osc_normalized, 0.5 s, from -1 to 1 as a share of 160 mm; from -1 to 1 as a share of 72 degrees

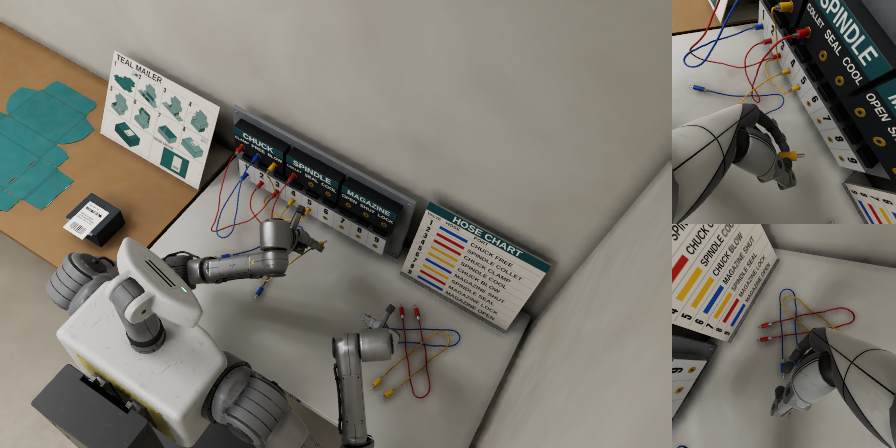R 516 -299 140, 43 69 -59, 27 -72 -64, 12, tips 16 31 122, 18 71 124, 7 47 80, -11 43 72. L 605 -61 183, 43 -68 -60, -26 -73 63, 1, tips 18 -38 122, 22 -61 124, 7 -48 68, -11 -47 60. Base. Camera -201 -482 1715, 49 23 -84, 53 -84 8

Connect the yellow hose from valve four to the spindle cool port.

[0.000, 0.000, 0.000, 0.000, 0.000, 0.000, 0.78, 0.000, 0.000, 0.000, 0.000, 0.000, 0.000, 0.000, 0.000, 0.000, 0.000, 0.000, 0.000, 0.395, 0.348, 0.170, -0.271, 0.060, 0.218, 1.00, 0.000, 0.001, -0.006, 0.000, 0.000, 0.000, 0.000, 0.000, 0.000, 0.000, 0.000, 0.000, 0.000, 0.000, 0.000]
